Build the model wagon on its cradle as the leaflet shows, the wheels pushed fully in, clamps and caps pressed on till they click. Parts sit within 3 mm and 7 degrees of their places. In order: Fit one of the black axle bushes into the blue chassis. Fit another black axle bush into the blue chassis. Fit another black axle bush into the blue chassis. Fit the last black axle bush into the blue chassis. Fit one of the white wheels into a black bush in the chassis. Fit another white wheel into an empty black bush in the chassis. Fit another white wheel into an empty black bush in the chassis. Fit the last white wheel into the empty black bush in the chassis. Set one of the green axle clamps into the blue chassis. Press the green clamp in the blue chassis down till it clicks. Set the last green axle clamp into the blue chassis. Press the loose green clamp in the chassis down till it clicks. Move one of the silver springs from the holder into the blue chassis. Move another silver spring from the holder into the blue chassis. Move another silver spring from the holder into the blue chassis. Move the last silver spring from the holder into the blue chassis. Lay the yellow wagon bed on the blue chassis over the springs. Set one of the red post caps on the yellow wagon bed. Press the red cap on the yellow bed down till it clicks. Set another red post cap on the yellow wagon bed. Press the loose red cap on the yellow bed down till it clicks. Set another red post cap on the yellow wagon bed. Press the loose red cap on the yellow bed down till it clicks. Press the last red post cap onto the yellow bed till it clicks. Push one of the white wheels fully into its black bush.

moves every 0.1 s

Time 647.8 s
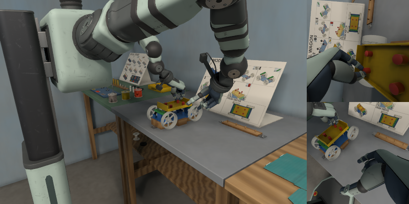C516 R535552420426563523558544568049t512498605i513581605m505537563r491534556e526475340 L528565490501593537400503496000t510468604i514454604m505463562r491466555e476472508

Lm500500497
L497510500r500500498
L497511501r500499499
hold
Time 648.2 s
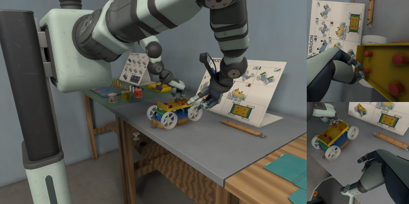C516 R535552420426563523558544568049t512498605i513581605m505537563r491534556e526475340 L528565490501593538400503496000t509468604i514454605m505463559r491466552e476472508

hold
L497508501t504495499i501504499
L496506501t504501500i500498500m500500501r500501501
L496505501499500502500t503508501i499491501m500500502r500501503
